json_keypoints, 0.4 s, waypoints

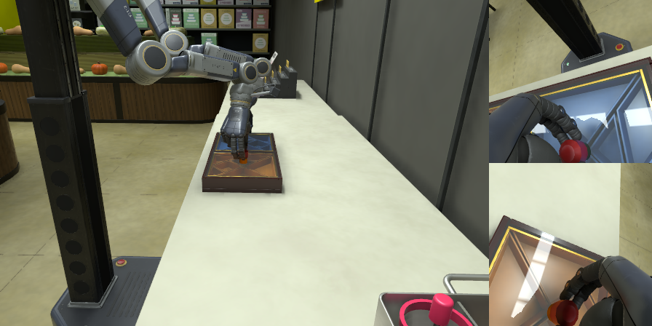R 473 -86 83, 8 24 -97, -28 -93 -25, 24, tips 15 27 124, 24 67 126, 6 64 124, -10 43 56, -22 42 51. L 473 143 83, 24 10 -97, 87 42 26, 23, tips 16 -27 124, 24 -65 125, 5 -66 125, -10 -43 56, -22 -42 51. Base. Camera 502 -1108 445, -2 93 -36, 100 3 1
{"right": {"points": [463.5, -114.7, 198.9, 479.0, -65.6, 88.4, 466.7, -106.1, 77.3], "thumb": [15.4, 27.1, 124.1], "index": [24.1, 67.3, 125.7], "middle": [6.3, 64.3, 124.5], "ring": [-10.1, 42.8, 55.9], "little": [-21.8, 41.7, 51.0]}, "left": {"points": [443.9, 130.6, 198.5, 491.3, 151.8, 88.2, 453.8, 133.8, 77.0], "thumb": [15.7, -27.2, 124.1], "index": [24.0, -64.6, 125.1], "middle": [5.5, -66.0, 124.8], "ring": [-9.7, -43.3, 55.7], "little": [-22.0, -41.9, 51.1]}, "base": [0.0, 0.0, 0.000]}

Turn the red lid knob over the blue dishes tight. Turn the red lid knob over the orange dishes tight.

{"right": {"points": [455.4, -111.7, 198.1, 479.9, -74.2, 85.8, 464.8, -97.7, 78.4], "thumb": [18.3, 41.0, 120.1], "index": [22.1, 57.3, 122.7], "middle": [6.2, 62.3, 123.4], "ring": [-10.2, 42.6, 55.9], "little": [-21.1, 40.8, 51.6]}, "left": {"points": [442.0, 139.3, 197.7, 486.8, 146.6, 85.7, 459.1, 142.2, 78.1], "thumb": [15.1, -46.0, 118.2], "index": [22.4, -58.1, 122.9], "middle": [6.2, -58.5, 121.9], "ring": [-9.8, -42.8, 55.7], "little": [-21.4, -40.8, 52.2]}, "base": [0.5, 0.0, 0.000]}
